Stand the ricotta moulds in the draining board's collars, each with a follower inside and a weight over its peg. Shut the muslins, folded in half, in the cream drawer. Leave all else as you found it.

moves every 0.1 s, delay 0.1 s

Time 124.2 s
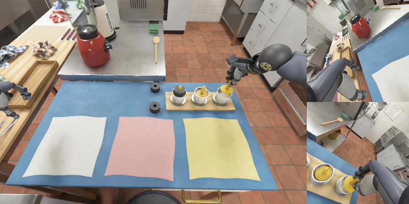C552 R582609364500600500510500600005t515534624i524555625m506554625r490543556l478542551e628559274 L381603329500600500507500400066t515494625i523413625m506412626r490460566l478461560e360547228 E500552

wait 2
R500500500
hold
R500502501t499511496
R500506501
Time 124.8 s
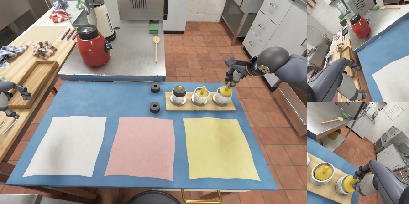C552 R582611364500600500510500600005t515534624i524555625m506554625r490543556l478542551e628560274 L381603329500600500507500400066t515494625i523413625m506412626r490460566l478461560e360547228 E500552

R500509501
R500509501
R500509500e499499502
R500510500
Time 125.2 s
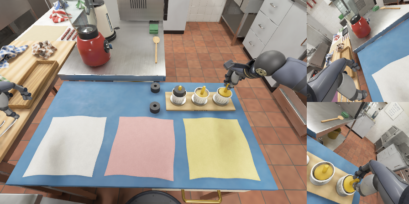C552 R582615364500600500510500600005t514534624i524554625m506554625r490543556l478542551e628561274 L381603329500600500507500400066t515494625i523413625m506412626r490460566l478461560e360547228 E500552

R500508500
R500507499
R500505500
hold
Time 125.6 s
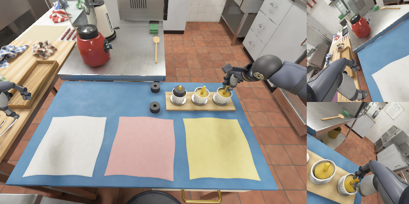C552 R582618364500600500510500600005t514534624i524554625m506553625r490543556l478542551e628561274 L381603329500600500507500400066t515494625i523413625m506412626r490460566l478461560e360547228 E500552

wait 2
Rt500509498i499497499m500495498
Rt500503499i500499499m500498499
Rt500499500i500501500m500501500
Rt500498500i500502500m500502500
Rt500497500i500504500m500504500
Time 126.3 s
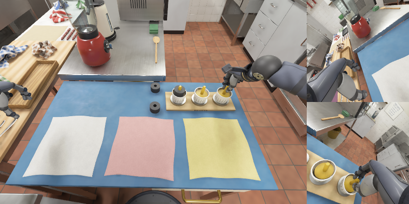C552 R582618364500600500510500600008t514532624i524555625m506554625r490543556l478542551e628561275 L381603329500600500507500400066t515494625i523413625m506412626r490460566l478461560e360547228 E500552

Rt500496500i500504500m500504500
Rt500489500i500514500m500515500r500498503l500498504
Rt501487500i500517500m500518500r500499503l500499503
Rt501492500r500498506l501498505
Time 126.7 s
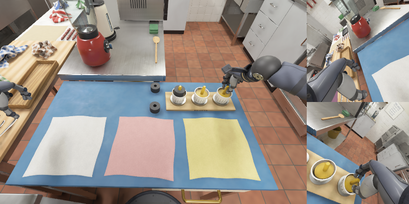C552 R582618364500600500510500600026t514524624i524565625m506565625r490542558l478541553e627561275 L381603329500600500507500400066t515494625i523413625m506412626r490460566l478461560e360547228 E500552

Rr500499503l501500503
Rl500500503
Rr500500502l500500502
Rm501500500r500501503
Rr500500502l501500501
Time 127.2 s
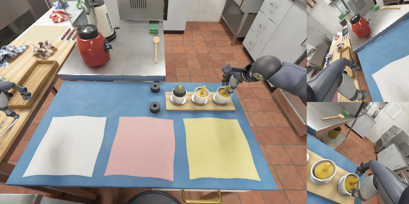C552 R582618364500600500510500600042t515518624i524575625m506575625r490541562l478540557e627561275 L381603329500600500507500400066t515494625i523413625m506412626r490460566l478461560e360547228 E500552

Rr500500502l501500501
hold
Rl500499501
R500499500t500495500i500505500m500505500r500499501
R500493500t500488500i500512500m500512500
R500487500
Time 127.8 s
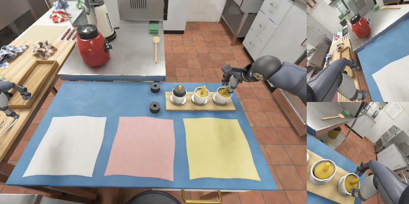C552 R582618364500600500510500600044t515517624i524576625m507576625r490541565l478539559e627561275 L381603329500600500507500400066t515494625i523413625m506412626r490460566l478461560e360547228 E500552

R500480500
R497476500500499500500
R486477502500497500500
R474481504500496500500
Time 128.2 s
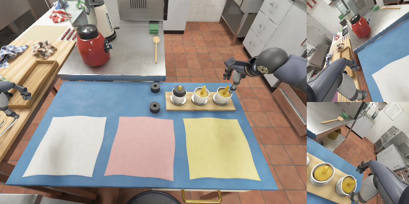C552 R582610364500600500509500600065t515507624i524587625m507587625r490540566l478539559e628559275 L381603329500600500507500400066t515494625i523413625m506412626r490460566l478461560e360547228 E500552

R466487506500495500500
R462492508500494500500
R461496508500493500500e484498524
R462499508500493500500
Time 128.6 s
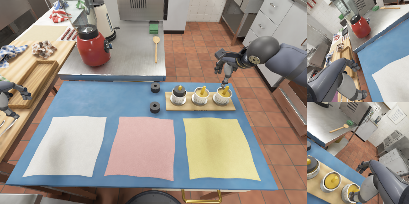C552 R569604367500600500502500600065t515507624i524587625m507587625r490540566l478539559e623559282 L381603329500600500507500400066t515494625i523413625m506412626r490460566l478461560e360547228 E500552

R463500509500493500500
R463501510500493500500
R463501511500492500500
R463501511500492500500
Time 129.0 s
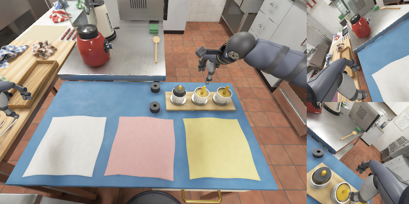C552 R552604371500600500492500600065t515507624i524587625m507587625r490540566l478539559e615559292 L381603329500600500507500400066t515494625i523413625m506412626r490460566l478461560e360547228 E500552

R463501510500492500500
R464501510501493500500
R464502511501493501500e475500519
R464503511500492501500
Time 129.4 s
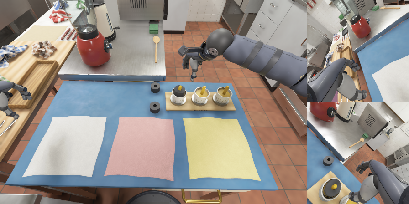C552 R537604375500600500480500598065t515507624i524587625m507587625r490540566l478539559e605561301 L381603329500600500507500400066t515494625i523413625m506412626r490460566l478461560e360547228 E500552

R463502511500492500500
R463504510500493500500
R463506509501493500500
R463510508501493500500
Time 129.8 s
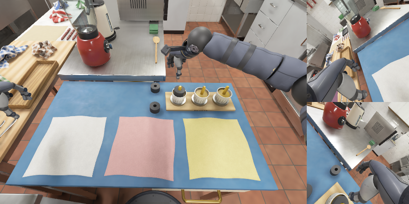C552 R521606380500600499469501595065t515507624i524587625m507587625r490540566l478539559e594561309 L381603329500600500507500400066t515494625i523413625m506412626r490460566l478461560e360547228 E500552

R466515507500494500500
R470521507500495500500e473508509
R477526505e481510504
R484528503501498501500e486512502
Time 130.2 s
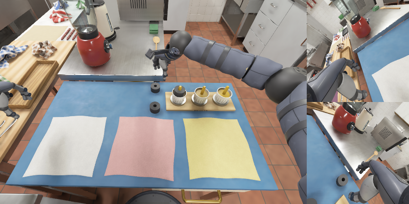C552 R506612384500600499461501592065t515507624i524587625m507587625r490540566l478539559e582565314 L381603329500600500507500400066t515494625i523413625m506412626r490460566l478461560e360547228 E500552

R492529501
R498528500500499500500
R501526500
R501523500
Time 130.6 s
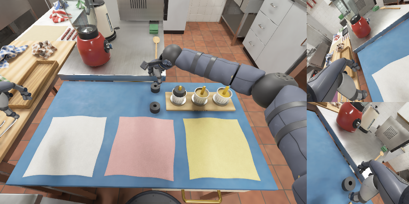C552 R502624385500600500459500591065t515507624i524587625m507587625r490540566l478539559e577570314 L381603329500600500507500400066t515494625i523413625m506412626r490460566l478461560e360547228 E500552

R500519500
R500517500
R500513500
R500510499
